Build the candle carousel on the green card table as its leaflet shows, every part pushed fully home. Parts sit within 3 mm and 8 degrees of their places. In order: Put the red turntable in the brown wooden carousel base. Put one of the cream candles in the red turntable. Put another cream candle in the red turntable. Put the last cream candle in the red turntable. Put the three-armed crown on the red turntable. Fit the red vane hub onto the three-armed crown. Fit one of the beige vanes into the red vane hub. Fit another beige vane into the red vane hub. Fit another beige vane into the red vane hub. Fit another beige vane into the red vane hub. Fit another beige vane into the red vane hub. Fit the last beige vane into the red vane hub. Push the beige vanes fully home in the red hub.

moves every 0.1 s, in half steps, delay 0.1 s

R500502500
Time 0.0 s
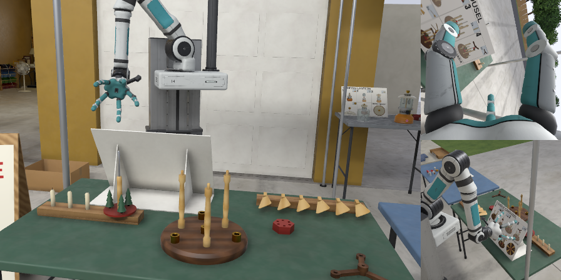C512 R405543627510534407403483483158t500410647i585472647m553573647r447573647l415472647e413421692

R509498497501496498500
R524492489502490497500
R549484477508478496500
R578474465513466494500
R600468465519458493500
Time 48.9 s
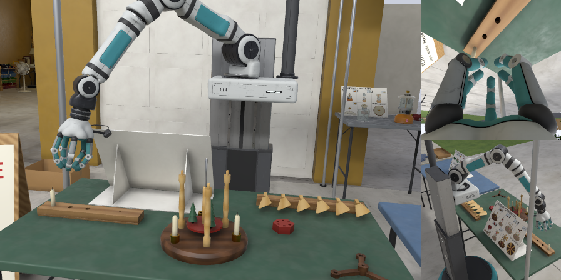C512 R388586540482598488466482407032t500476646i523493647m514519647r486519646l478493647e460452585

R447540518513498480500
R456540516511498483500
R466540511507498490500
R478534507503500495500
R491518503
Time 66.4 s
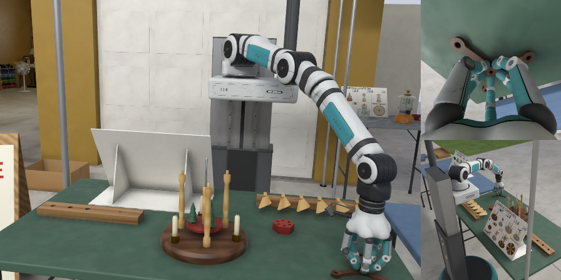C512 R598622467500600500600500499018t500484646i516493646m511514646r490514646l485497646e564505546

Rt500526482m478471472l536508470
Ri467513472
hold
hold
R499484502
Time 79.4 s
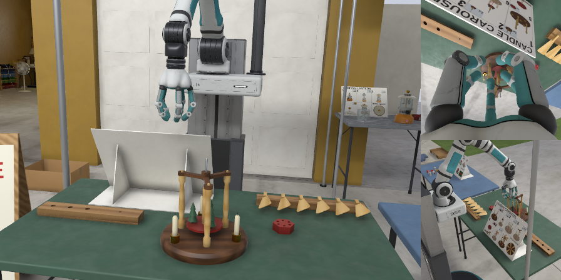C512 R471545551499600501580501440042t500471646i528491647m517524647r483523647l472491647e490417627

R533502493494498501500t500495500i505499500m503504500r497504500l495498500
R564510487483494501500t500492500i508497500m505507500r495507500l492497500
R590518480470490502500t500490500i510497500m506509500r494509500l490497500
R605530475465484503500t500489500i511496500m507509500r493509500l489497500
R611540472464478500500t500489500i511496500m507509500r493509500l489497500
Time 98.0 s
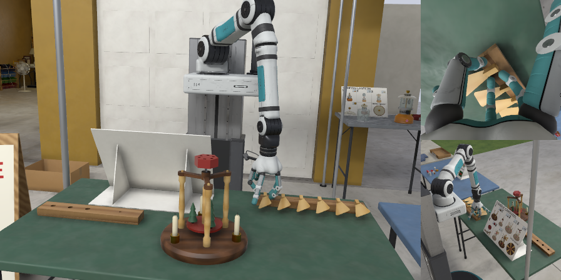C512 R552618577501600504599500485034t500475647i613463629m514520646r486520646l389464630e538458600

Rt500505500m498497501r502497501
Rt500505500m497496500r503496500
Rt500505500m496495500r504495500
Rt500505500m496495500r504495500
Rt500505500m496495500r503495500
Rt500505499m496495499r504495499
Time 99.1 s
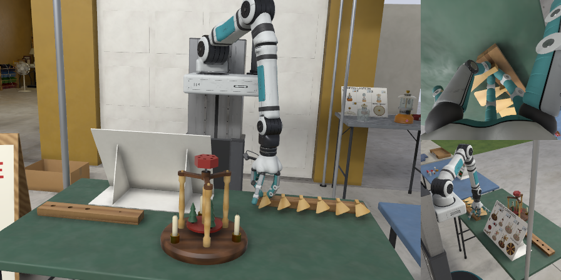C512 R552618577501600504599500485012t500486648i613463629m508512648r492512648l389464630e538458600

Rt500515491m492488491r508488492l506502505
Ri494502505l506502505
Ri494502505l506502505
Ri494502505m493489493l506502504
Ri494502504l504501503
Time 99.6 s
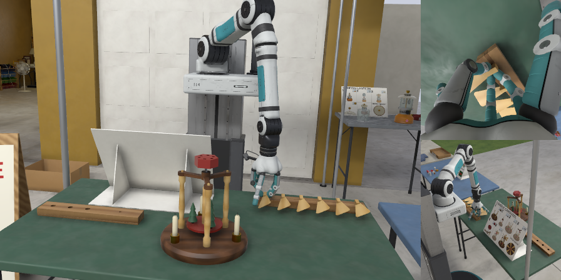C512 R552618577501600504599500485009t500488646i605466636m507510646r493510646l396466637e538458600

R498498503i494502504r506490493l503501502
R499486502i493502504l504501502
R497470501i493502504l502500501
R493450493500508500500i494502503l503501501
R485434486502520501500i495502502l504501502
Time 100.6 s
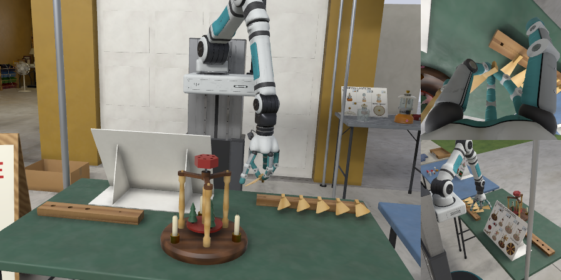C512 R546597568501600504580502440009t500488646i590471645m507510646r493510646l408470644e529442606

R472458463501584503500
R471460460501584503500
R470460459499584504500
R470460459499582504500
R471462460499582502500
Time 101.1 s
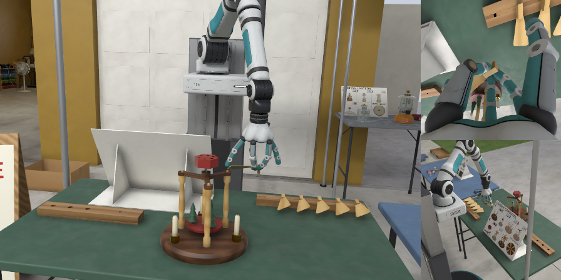C512 R539585557501600503512503401009t500488646i590471645m507510646r493510646l409471645e522436607

R471462460499584502500
R470462459501584503500
R470464459501584503500
R468464458498584503500
R468464458498584503500
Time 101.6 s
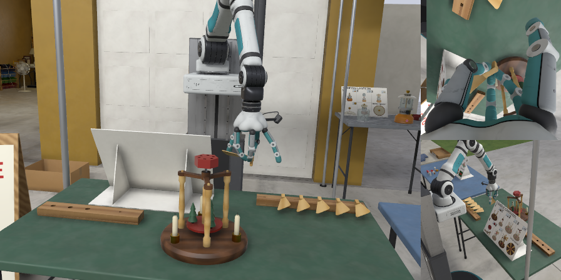C512 R531574545501600503437503422009t500488646i590471645m507510646r493510646l409471645e516434608

R468464458499584502500
R471464457499584502500
R469464456499584502500
R469466456499582502500
R468468458499582502500
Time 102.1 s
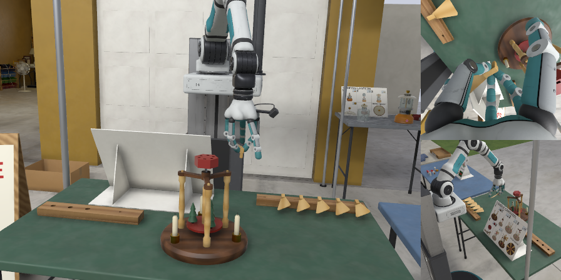C512 R522564533500600502400501491009t500488646i590471645m507510646r493510646l409471645e511434607

R468468458499584502500
R468468458499584502500
R467470455499584502500
R467470452498584499500
R461472446498580499500
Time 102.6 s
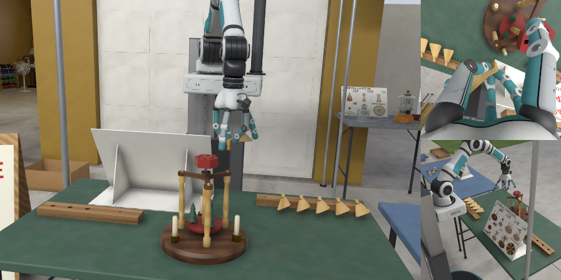C512 R514555520500600501424499565009t500488646i590471645m507510646r493510646l409471645e507437604

R457476441499570502500t500514491m495488493r505490494
R464496450499546502500
R476516467500522500500
R488516485
R497506498
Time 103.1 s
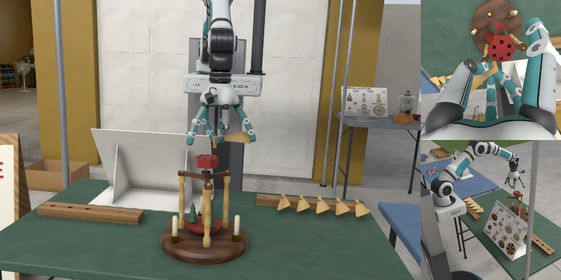C512 R505552506500600501468499595009t500488646i590471645m507510646r493510646l409471645e503446598

R499500504497500501500
hold
hold
hold
hold
hold
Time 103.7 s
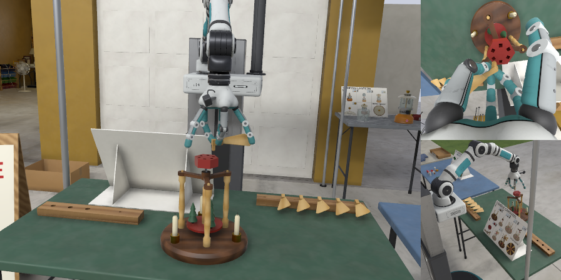C512 R504553506500600500468500595009t500488646i590471645m507510646r493510646l409471645e503446598

R499500502
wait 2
R501510503498502499500
R501520503496504499500
R501520503
R499514504
R499512502
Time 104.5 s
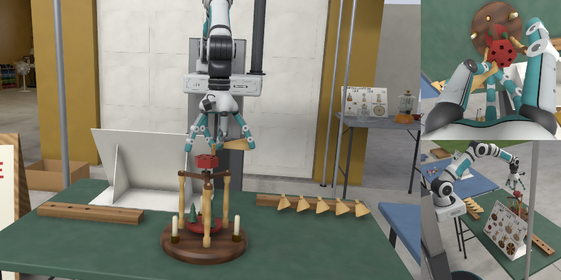C512 R505557506500600498470502595009t500488646i590471645m507510646r493510646l409471645e503447597

R499510502
R499506502
hold
hold
R498504503499502502500
R498508503
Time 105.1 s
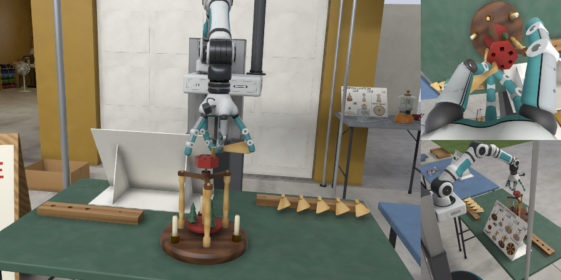C512 R505559506500600498470502595009t500488646i590471645m507510646r493510646l409471645e503448597

R499512504500502500500
R499512504500502500500
R499512504
R499508502r504489494
R499504502
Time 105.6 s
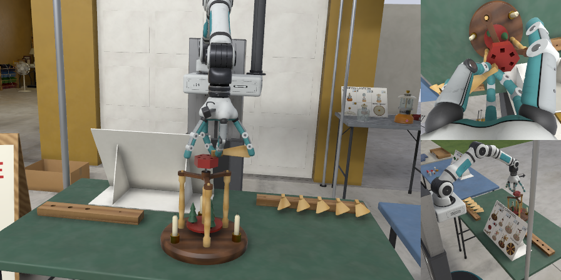C512 R504561506499600498472502596009t500488646i590471645m507510646r493510646l409471645e503449596

hold
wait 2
Rt500507496m497494497r502495497
Rt500499500m500499500r500499500
Rm500501500r500501500
Rm501501500r499501500
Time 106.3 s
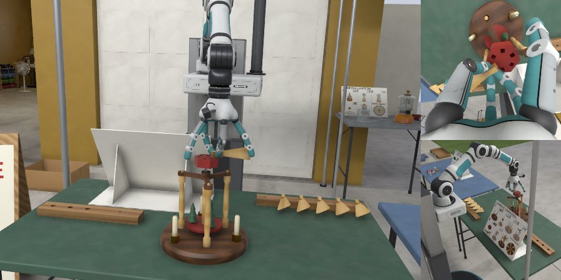C512 R505562506499600498472502596011t500486646i590471645m507510646r493511646l409471645e503449596

Rt500500499m501501500
Rm501501500r499501500
Rt500496499m504504500r497504499
Rt500496500m504505501
Rt500497500r498502500
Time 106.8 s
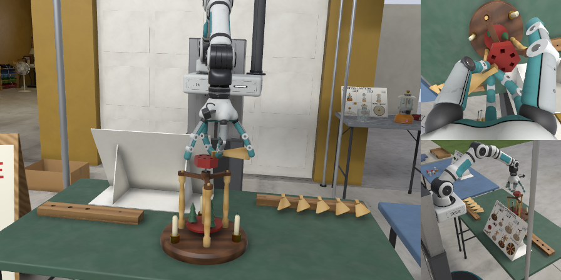C512 R504562506499600498472502596016t500483645i590471645m509512646r491513646l409471645e503449596

Rt500500501m503504501
Rt500501500
hold
Rm502502501
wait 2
R499498504m501501501
R498494506
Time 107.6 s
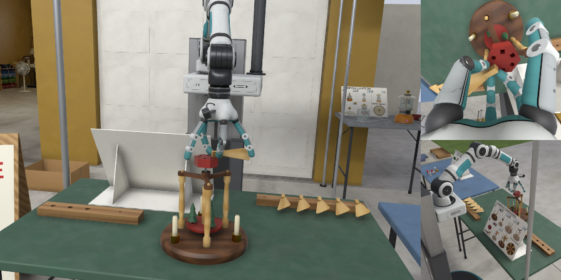C512 R504562506499600498472502596021t500482646i590471645m511516646r489515646l409471645e503449596

R498482506m500500501
R498468506t500497501i511496494m501501500r499502500l489496494
R508452513496496499500t500493501i515495491m503504500r496505501l487496492
R520446525490486501500i517495488l489496492
R537460546482464502500i511497491l492497494
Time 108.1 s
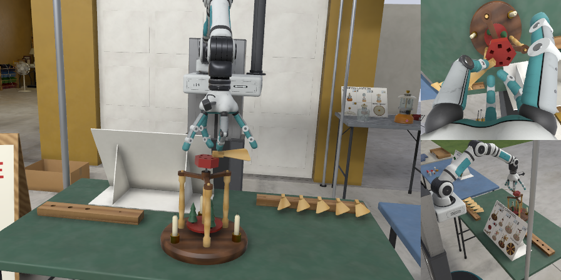C512 R506553508500600495469504595029t500478646i601467639m513518647r487518647l399467639e504440602

R552484560476444504500i509497493m501501500l490497492
R554500564474432507500l492498493
R550508559475424510500i503499497
R548512558478418515500l496499497
R548516555485416519500i501500499l496498496
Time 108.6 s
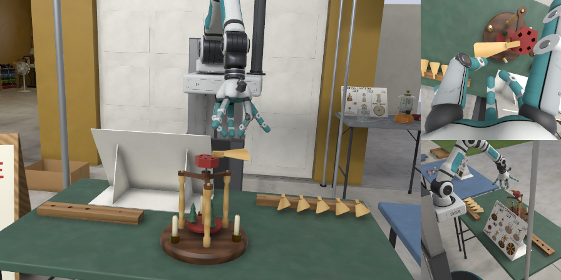C512 R518551521502597475426518565033t500475647i612463630m515520647r485520647l391465633e508426615

R548518555491416521500i504499496
R546520554496418521500i504499496
R549520553496418521500
R549522553497416522500i502499498
R546522554497416522500
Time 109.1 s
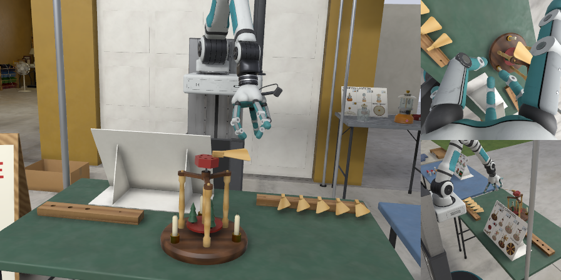C512 R532555535506595470401503490033t500475647i610464632m515520647r485520647l387463629e513421622

R547522552497416519500
R547526552495416518500i503499497
R545528551494416520500
R544532550493416522500
R544534550494416520500
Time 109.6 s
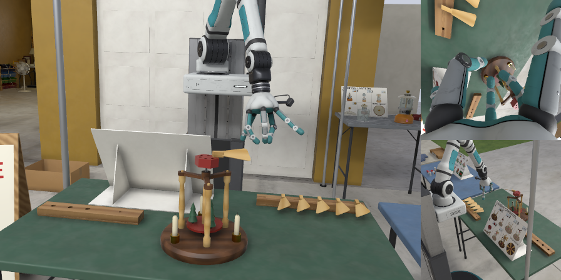C512 R546563551510595472447481418033t500475647i611464631m515520647r485520647l387463629e520420624

R542538549494416520500
R541540546492416519500
R540544545491416518500
R536548543491416518500
R532552538494420520500
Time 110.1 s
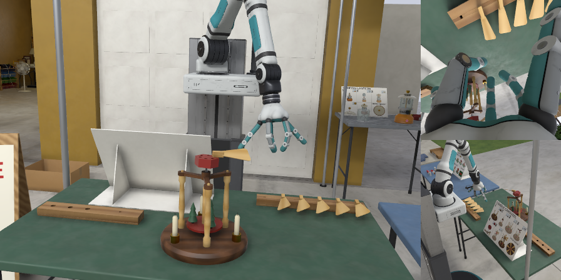C512 R557572562513596474518472406033t500475647i611464631m515520647r485520647l387463629e527423623

R530550531498424521500
R526550526504428519500
R521550523510432518500
R518552519512434518500
R518566516520434518500
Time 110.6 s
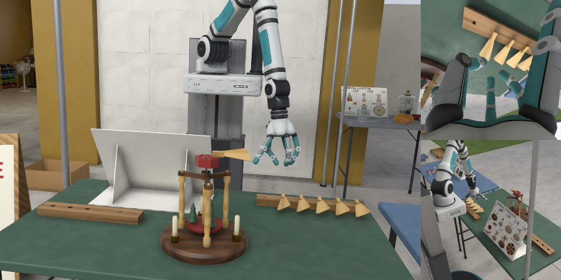C512 R565587571511598484580482442033t500475647i611464631m515520647r485520647l387463629e536433617

R516582515525434516500
R510576511521454511500
R503558507511478505500
R499534504503492502500
hold
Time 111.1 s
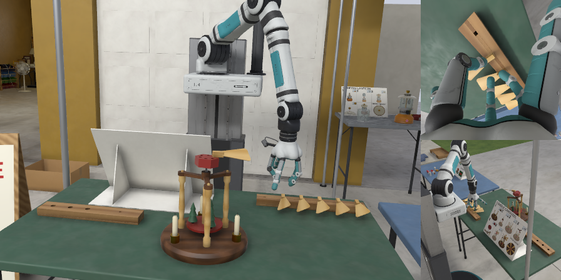C512 R568605574501600504599500484033t500475647i611464631m515520647r485520647l387463629e544450608

R500502500
hold
hold
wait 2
R496512499
R493524500
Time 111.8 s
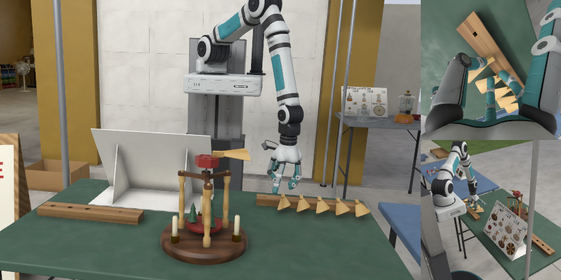C512 R568607574501600505599500485033t500475647i611464631m515520647r485520647l387463629e545452607

R493534500
R494540501501498498500
R499538502
R499528502500500500500
R499516502
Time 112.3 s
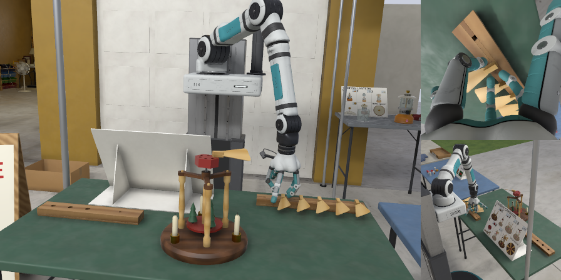C512 R567616574501600505599500486033t500475647i611464631m515520647r485520647l387463629e546459604

hold
hold
Rt500502500i502500498m499498500r502498500
Rt500505500m497496500r504495500
Rt500505500m497496500
Rt500505500m496495500r504495499
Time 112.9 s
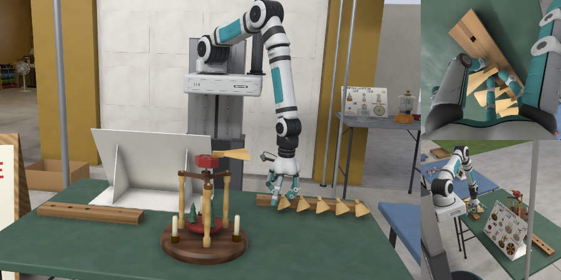C512 R567618574501600505599500485029t500478647i610464631m514519647r487518647l387463629e546461603

Rt500505500m496495500r504495499
Rt500505500m496495500r503495500
Rt500505500m496495500r503495500
Rt500505500m496495499r503495499
Rt500505500m499499499r501498499
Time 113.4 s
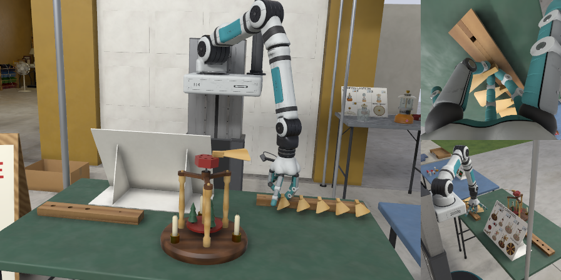C512 R568618574501600505599500485014t500486647i610465632m509512648r492512648l387463629e546461603

Rt500505496i502499498m497494496r504494496l502501502
Rt500510492i499500501m494490493r507490493l506502505
Rt500515490i496501503m491487491r509486491
Rt500514492i494502505m492488492r508488492l506502505
Rt500514492i494502505l506502505
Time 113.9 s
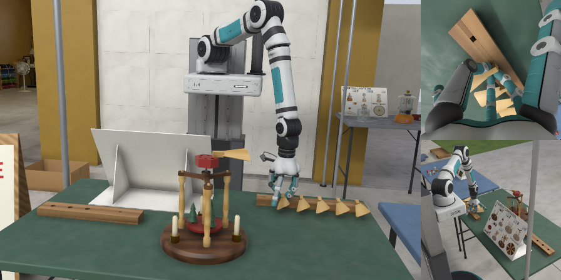C512 R568618574501600505599500485009t500488646i607465634m507511646r493510647l392465633e546461603

Ri494502505l506502505
Rr507488492l506502504
Rm493488493l506502504
R496496502l506502504
R496484502l507502504
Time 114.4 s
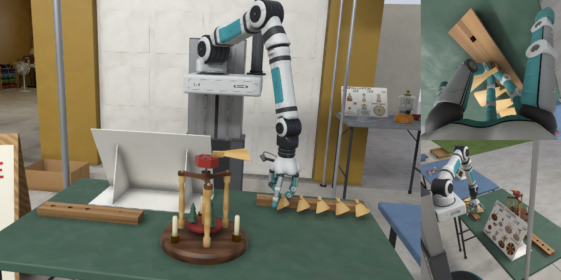C512 R568618574501600505599500485009t500488646i601467640m507511647r493510647l400467639e546461603

R497470501m493488492l506502504
R490448493500506500500
R481432485499516502500m494488492l503501502
R466424471499540502500l501501500
R453424459501566503500
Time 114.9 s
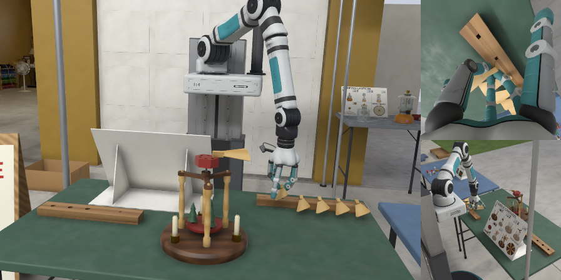C512 R565605572501600504597500476009t500488646i600468640m507510647r493510647l408470644e540449606

R445430452501578503500
R448438452499582504500t500514491i499500500l502501501
R448444452499584504500
R446446451499586504500
R444446451499584504500i496501502
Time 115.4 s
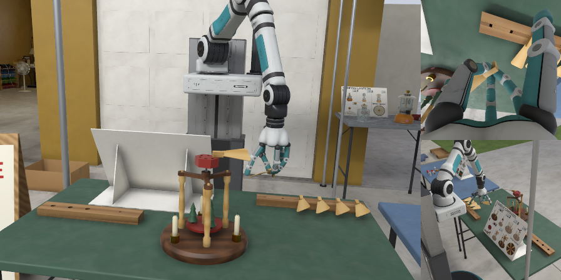C512 R552588560501600503560502420009t500487646i599468640m507510646r493510647l409471645e530440608

R444448451501584503500i494502503r506488492l501500500
R444450451499584502500
R444452451498584503500i495502503
R445452449499584504500i495502502
R443452448501584503500
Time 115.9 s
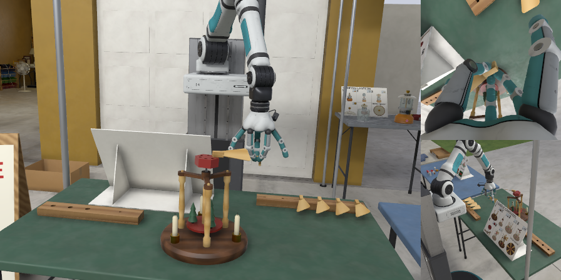C512 R535573544501600502476502403008t500487646i592470644m507510646r493510646l411471645e517434608

R441454447499584502500
R442454450499586502500
R442454450499586502500
R441456447499584502500
R440460446499584502500m495488493
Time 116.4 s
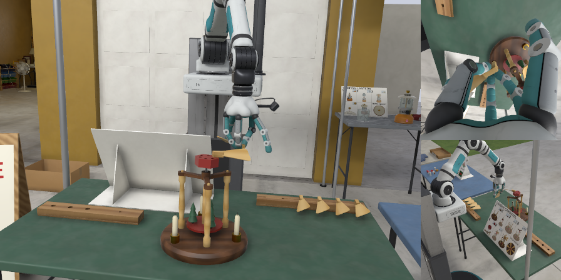C512 R521561531501600502417502444008t500487646i589471645m507510646r493510646l411471645e510433608

R438462445499582502500
R433464442499576502500
R432472439499564502500
R447496453497540501500
R467518474497518501500
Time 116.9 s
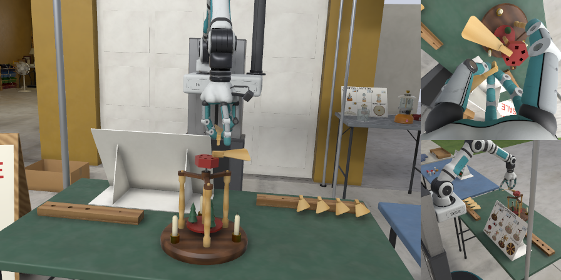C512 R504551515500600501401500514008t500487646i589471645m507510646r493510646l411471645e502438603

R486516488
R495504497
hold
hold
hold
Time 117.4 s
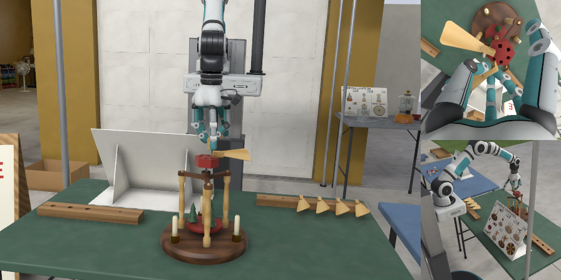C512 R499553510500600500402500522008t500487646i589471645m507510646r493510646l411471645e501442600

hold
Rt500515491r505488493
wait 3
R498512503500498500500
R497522505500496500500
R497522505
R498514503
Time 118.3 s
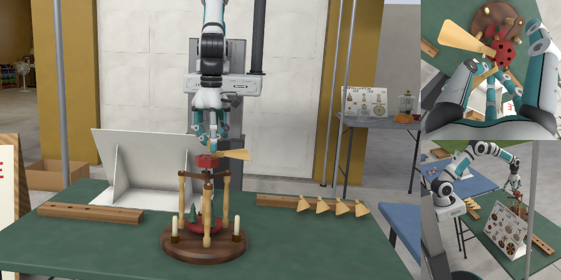C512 R499556511500600500402500520008t500487646i589471645m507510646r493510646l411471645e500443600

R498512503
R499510502
R501506503
hold
hold
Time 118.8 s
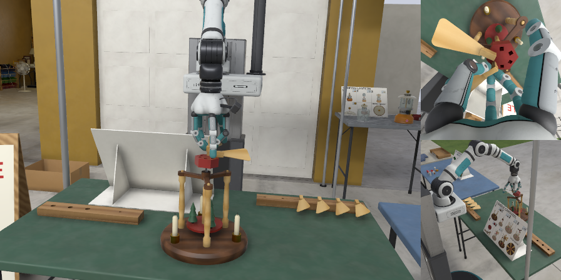C512 R499559511500600500402500520008t500487646i589471645m507510646r493510646l411471645e500444599

hold
R499504502498504499500m496488493
R499510502498510499500
R499512502498516496500
R500512500498518496500
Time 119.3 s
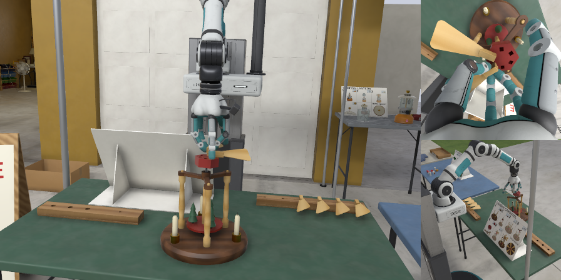C512 R499560511501600499403501525009t500487646i589471645m507510646r493510646l411471645e500444599

R499510502499512497500
R501508503
hold
hold
hold
Rt500508496m498494497r502494497
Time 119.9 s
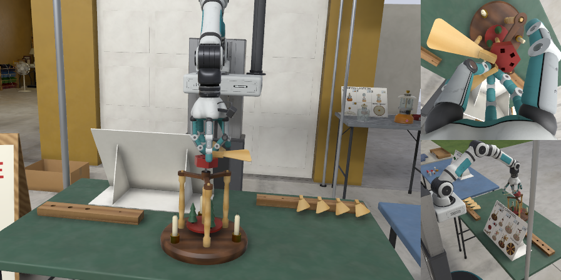C512 R499562511503600498405503532008t500487646i589471645m507510646r493510646l411471645e500445598

Rt500499500m500499500r500499500
Rm500501500r500501500
Rm501501500r500501500
Rt500500499r499501499
Ri502499499m502502500r499501499l498499499
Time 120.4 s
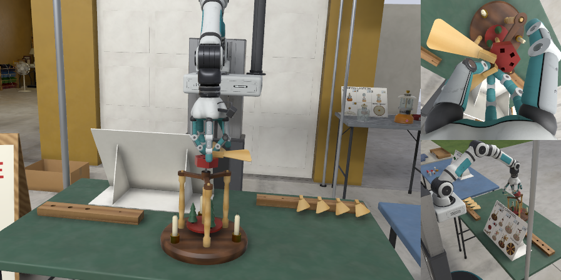C512 R499562511503600498405503532012t500485647i589471645m507510646r492511647l411471645e500445598

Rt500495499i504499498m504506500r496505499l496499498
Rt500495500i514495493m505507501r496505500l486496492
Ri516495491m505507501l484495490
Rt500499501i513496491m505505502r499501501l485495490
Ri508497493m504504502l489496492
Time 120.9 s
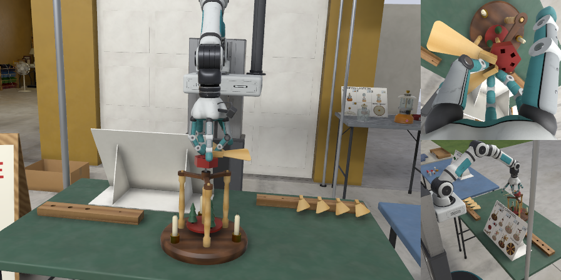C512 R499562511503600498405503532023t500480646i603467637m511516645r489516646l397467637e500445598

R499502502i507497494l493497494
Ri506498495
hold
Rl499500499
R499500502m502502502l499500499
R496498502t500501500
R495490504
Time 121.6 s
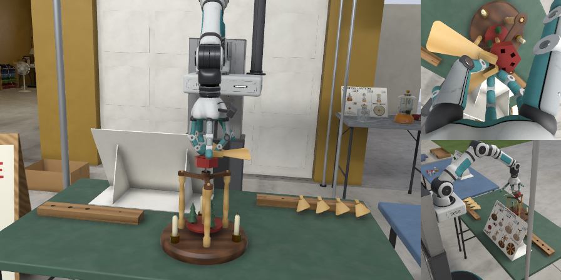C512 R499562511503600498405503532024t500480647i613463629m512517646r489516647l388464630e500445598

R496478502m501501502
R504462505t500496500m501502500r498503500
R515452514496496499500t500494500m501502499r497505500
R535462530487482501500r497504500
R559488548475464505500
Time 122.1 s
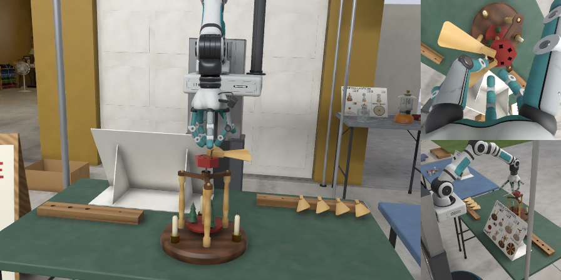C512 R500554512503600497405504531029t500478647i613463629m514519647r487518647l387463629e500440602

R573510557468446508500
R573522557469432511500
R565528554474426514500
R564532552482422517500
R567536551491420518500
